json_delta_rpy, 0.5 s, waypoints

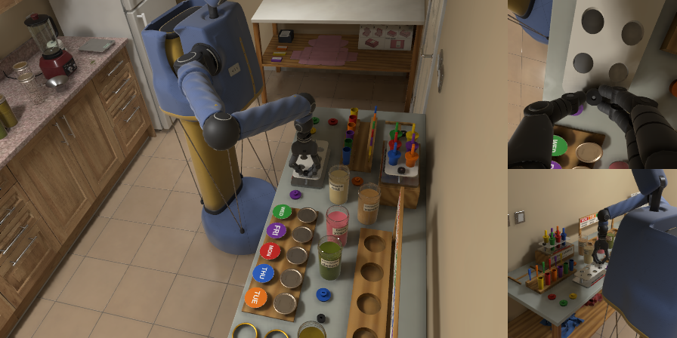R 579 -213 88, 0 0 -100, 90 45 0, 19, tips 0 -21 176, 15 20 178, -15 20 178. Base. Camera 1220 -1433 1397, -44 59 -68, 85 51 -11

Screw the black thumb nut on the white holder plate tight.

{"arm": {"position": {"x": 0.0, "y": 0.8, "z": 0.8}, "rotation": {"roll": -0.2, "pitch": 0.1, "yaw": -20.3}, "grip": 0.03, "thumb": {"thumb_x": 0.0, "thumb_y": 10.1, "thumb_z": -3.7}, "index": {"index_x": 0.0, "index_y": -8.6, "index_z": -3.1}, "middle": {"middle_x": 0.0, "middle_y": -8.3, "middle_z": -2.7}}, "base": {"forward": -0.1, "left": 0.0, "turn_left": 0.0}}
